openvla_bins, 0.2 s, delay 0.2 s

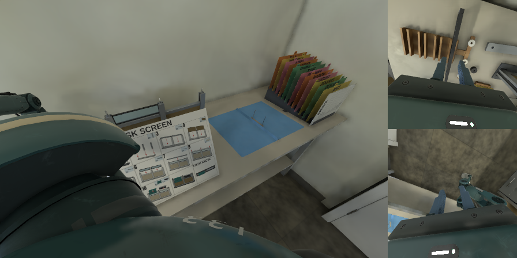R 442 301 82, 0 75 67, -42 61 -68, 34. L -583 65 624, 0 74 68, 89 -30 33, 29. Base. Head 41 42. Camera 568, 0 -74 -67

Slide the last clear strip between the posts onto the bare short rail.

128 128 128 128 128 128 79 128 129 128 128 128 128 68 128 128 128 128 128
